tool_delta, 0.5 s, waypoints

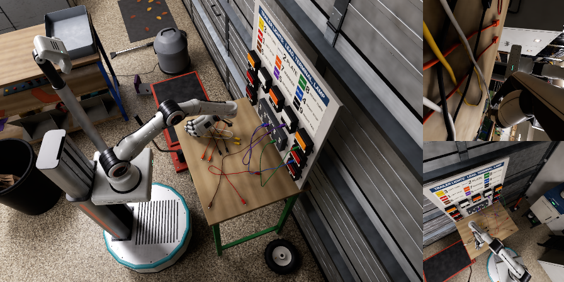R -222 1521 1054, -75 50 43, -50 0 -87, 0, tips 21 54 176, 22 82 179, 9 64 90, -14 60 80, -31 59 73. Base. Camera 1564, -5 85 53, 100 5 0

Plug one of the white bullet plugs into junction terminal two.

R418488421525496514500t503521492i505477491m500501499r499502499l501499500
